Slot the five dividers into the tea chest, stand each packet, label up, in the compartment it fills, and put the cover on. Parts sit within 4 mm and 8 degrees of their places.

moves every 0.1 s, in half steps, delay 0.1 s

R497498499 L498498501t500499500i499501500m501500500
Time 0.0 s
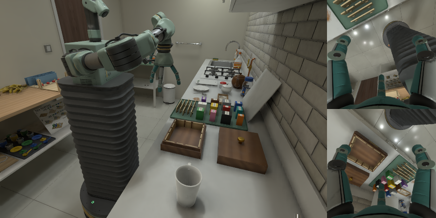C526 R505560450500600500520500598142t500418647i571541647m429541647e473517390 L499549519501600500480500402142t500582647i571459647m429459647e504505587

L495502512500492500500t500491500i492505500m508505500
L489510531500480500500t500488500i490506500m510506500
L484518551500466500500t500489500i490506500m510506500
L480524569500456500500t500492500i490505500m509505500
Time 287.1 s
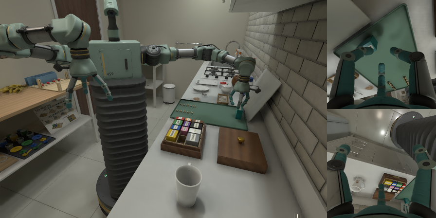C526 R432560403500600500549500587142t500418646i571541646m429541646e362511403 L623603487500600500468500405045t500531647i526485646m473485646e576534540

L537510528
L524508519
L512504510
L503504505
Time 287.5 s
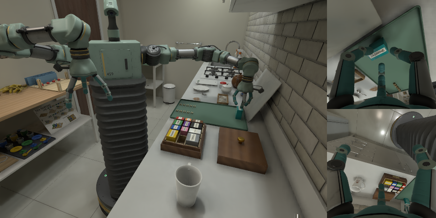C526 R432560403500600500549500587142t500418646i571541646m429541646e362511403 L628605490500600500468500405045t500531647i526485646m473485646e577535538

hold
hold
hold
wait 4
L495496503
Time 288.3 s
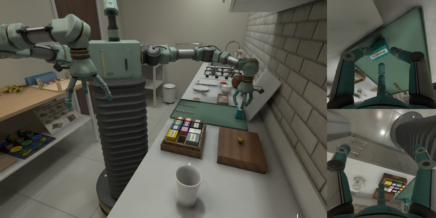C526 R432560403500600500549500587142t500418646i571541646m429541646e362511403 L629605490500600500467500405045t500531647i526485646m473485646e577536538

hold
hold
L496496502
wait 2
L496514505
L494530505
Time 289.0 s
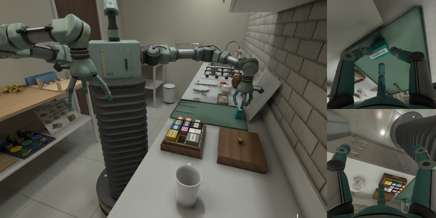C526 R432560403500600500549500587142t500418646i571541646m429541646e362511403 L629605490500600500467500405045t500531647i526485646m473485646e577535538

L495542507
L496540505
L496526502
hold
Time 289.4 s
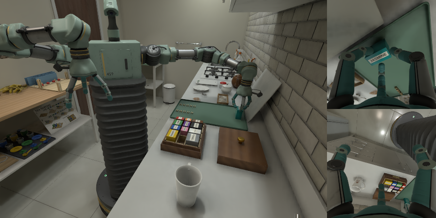C526 R432560403500600500549500587142t500418646i571541646m429541646e362511403 L628612491500600500467500405045t500531647i526485646m473485646e577536538

L496502502498500501500
hold
hold
L496496502500500500500
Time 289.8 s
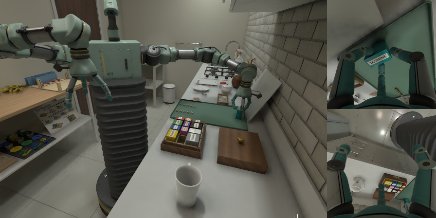C526 R432560403500600500549500587142t500418646i571541646m429541646e362511403 L628613491500600500467500405045t500531647i526485646m473485646e577537537

L498496501t500495500i496502500m504502500
hold
Lt500494500
L496496502t500494500i496502500m504502500
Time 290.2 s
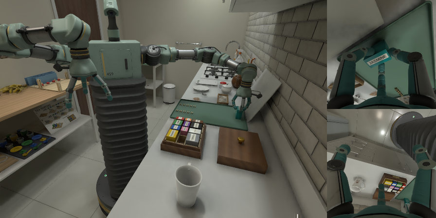C526 R432560403500600500549500587142t500418646i571541646m429541646e362511403 L628613491500600500467500405038t500527647i524487646m476486646e577537537

Lt500498499i498501499m503501499
Lt500495497i492504497m508504497
Lt500492496i487507494m513507494
Lt500490496i486507494m514507494
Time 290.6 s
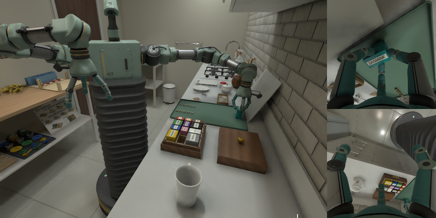C526 R432560403500600500549500587142t500418646i571541646m429541646e362511403 L628613491500600500467500405035t500524646i522487646m477487646e577537537

hold
Lt500492497
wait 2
L496480502
L496460502
L496426500
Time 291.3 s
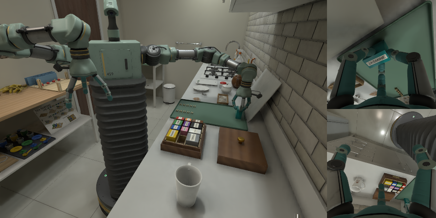C526 R432560403500600500549500587142t500418646i571541646m429541646e362511403 L628612491500600500467500405033t500523646i522488646m478488646e577536538

L489400497
L476390485
L458396472
L436420455
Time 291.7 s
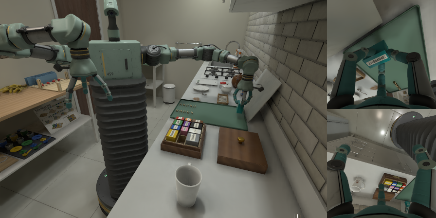C526 R432560403500600500549500587142t500418646i571541646m429541646e362511403 L627600490500600500467500405033t500523646i522488646m478488646e576534540

L415444436
L397468423
L388484414501500502500i486505494m514505494
L382494413
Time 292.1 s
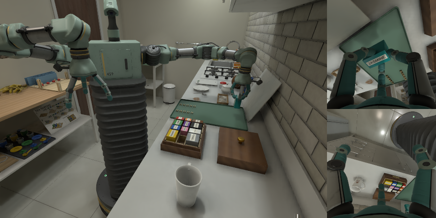C526 R432560403500600500549500587142t500418646i571541646m429541646e362511403 L617590482500600500468500405033t500523646i522488646m478488646e576533540

L381496411
L379498412
L379496412
Re504500500 L379498412e510532425
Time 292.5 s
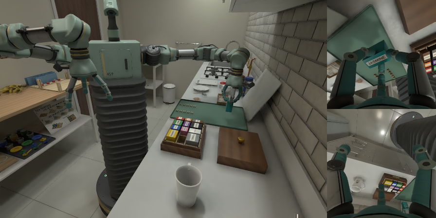C526 R432560403500600500549500587142t500418646i571541646m429541646e362511403 L599590468500600500468500405033t500523645i522488646m478487646e577536535

L381498411
L381498411500500500500
L381496411
L379496412
